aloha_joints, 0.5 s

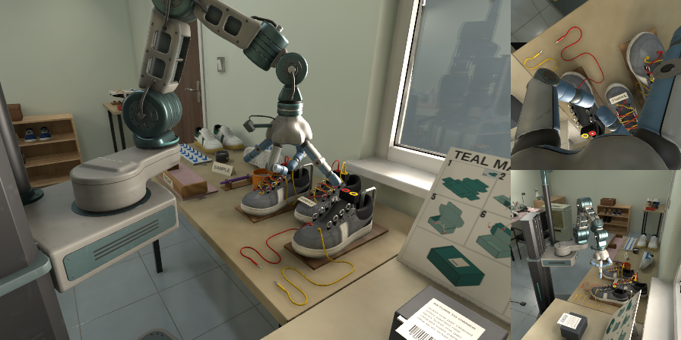R joints -15 77 12 116 -1 52 -58, 383 -251 178, 1 0 -100, 100 -5 1, 13, tips 0 -16 128, 131 0 131, 0 16 128, -131 0 131. Torso joints 586. Base. Camera -229 -583 456, 77 54 -35, 58 -82 0
[-0.262, 1.336, 0.202, 2.032, -0.010, 0.907, -1.017, 0.08, 0.000, -0.016, 0.128, 0.131, 0.000, 0.131, 0.000, 0.016, 0.128, -0.131, 0.000, 0.131, 0.586, 0.000, 0.000, 0.000]

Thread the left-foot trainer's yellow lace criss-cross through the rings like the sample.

[-0.100, 1.483, 0.328, 2.122, -0.001, 0.694, -1.173, 0.08, 0.000, -0.016, 0.127, 0.131, 0.000, 0.131, 0.000, 0.016, 0.128, -0.131, 0.000, 0.131, 0.586, 0.000, 0.000, 0.000]
